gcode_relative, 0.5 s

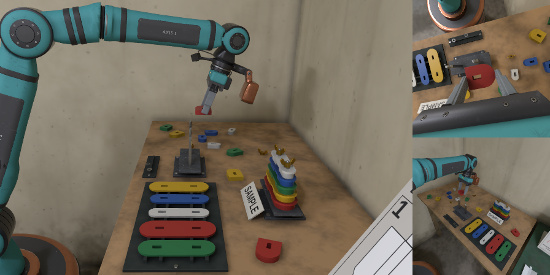R 654 301 185, -33 -7 -94, -20 98 0, 60. Camera 830 -779 465, -15 93 -33, 99 17 3

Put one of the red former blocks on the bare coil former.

G91 G1 X1.4 Y-0.7 Z-5.5 A0.1 B0.2 C-0.1 S49.0
